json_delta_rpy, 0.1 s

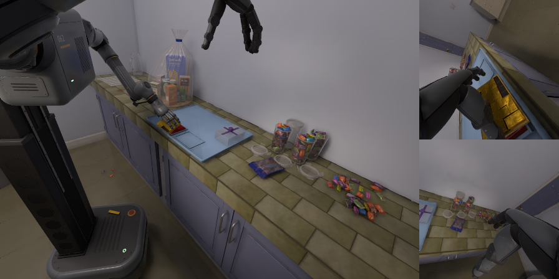R 566 -205 1292, 1 0 -100, 100 0 1, 96, tips 17 -11 123, 29 104 124, 6 105 125, -18 105 121. L 389 307 811, 38 26 -89, -54 84 1, 96, tips 17 37 106, 32 -130 107, 6 -131 108, -21 -131 104. Base. Camera 423 -712 1345, 19 82 -54, 98 -17 8

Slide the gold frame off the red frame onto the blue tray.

{"left": {"position": {"x": 2.3, "y": 0.8, "z": -4.6}}}
